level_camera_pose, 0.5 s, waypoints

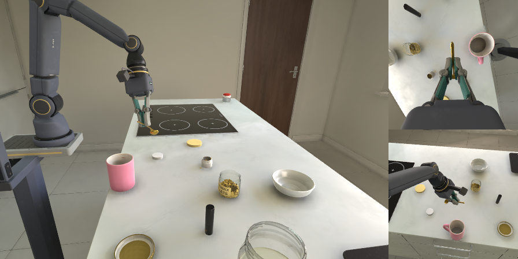R -145 223 640, 16 92 -35, -97 21 11, 4. Camera 1340, 1 36 93, 100 -2 0
R464556410516592465403521511004

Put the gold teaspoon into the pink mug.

R445558399480565426403496523000
